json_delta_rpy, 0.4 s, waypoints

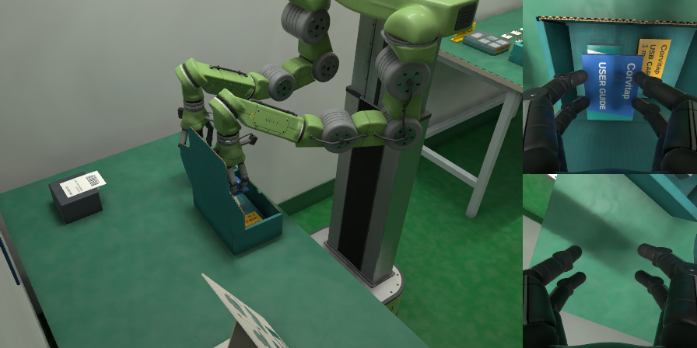R 475 -200 919, 0 0 -100, 83 56 0, 64, tips 18 -40 146, 18 40 147, -18 40 147, -18 -40 146. L 475 -12 911, 0 0 -100, 2 100 0, 51, tips 18 34 146, 18 -33 147, -18 -33 146, -18 36 147. Base. Camera 1039 967 1830, -45 -65 -62, -83 56 1

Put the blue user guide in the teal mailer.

{"right": {"position": {"x": -0.4, "y": 0.2, "z": 0.2}, "grip": 0.51, "thumb": {"thumb_x": 0.0, "thumb_y": -0.2, "thumb_z": 0.0}, "index": {"index_x": 0.0, "index_y": 0.3, "index_z": 0.0}, "middle": {"middle_x": 0.0, "middle_y": 0.7, "middle_z": 0.0}, "ring": {"ring_x": 0.0, "ring_y": -0.6, "ring_z": 0.0}}, "left": {"position": {"x": -6.9, "y": -0.8, "z": -53.3}, "rotation": {"roll": 0.1, "pitch": 0.0, "yaw": -0.1}, "grip": 0.29, "thumb": {"thumb_x": 0.0, "thumb_y": -9.1, "thumb_z": -1.9}, "index": {"index_x": 0.0, "index_y": 15.7, "index_z": -3.3}, "middle": {"middle_x": 0.0, "middle_y": 16.0, "middle_z": -4.0}, "ring": {"ring_x": 0.0, "ring_y": -17.8, "ring_z": -3.3}}, "base": {"forward": 0.1, "left": 0.0, "turn_left": 0.0}}
